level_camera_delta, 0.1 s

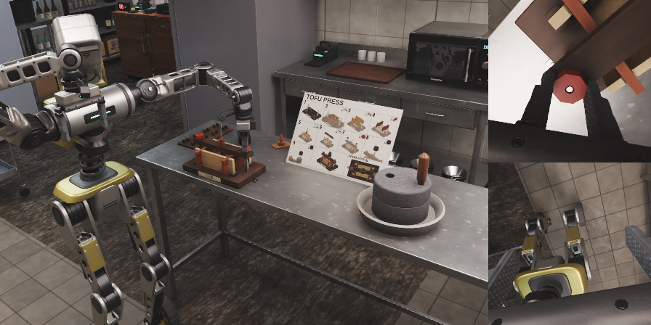R -482 501 1260, 0 100 0, -68 0 -73, 110. L -41 772 1673, 0 100 0, 6 0 100, 31. Base. Camera 1760, -3 45 89, 100 6 0

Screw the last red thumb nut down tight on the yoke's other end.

L500500500499553500494 B500500500
